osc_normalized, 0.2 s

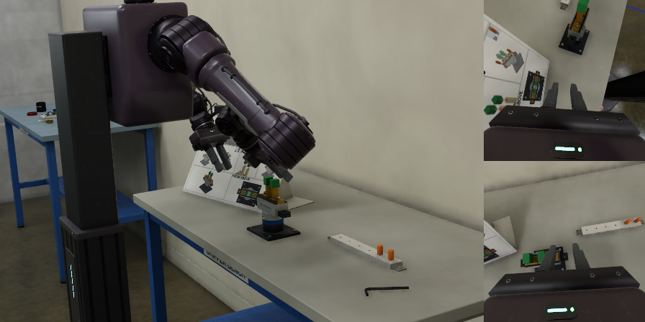R 373 -94 175, 65 -5 -76, -9 -100 -1, 32. L 349 208 145, 14 -56 -82, -97 -26 1, 24. Base. Camera -551 -1636 621, 45 86 -22, 88 -47 -5

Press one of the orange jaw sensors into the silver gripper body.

[0.050, -0.274, -0.068, -0.003, 0.031, -0.045, 0.41, 0.000, 0.000, 0.000, 0.000, 0.000, 0.000, 0.57, 0.000, 0.000, 0.000]
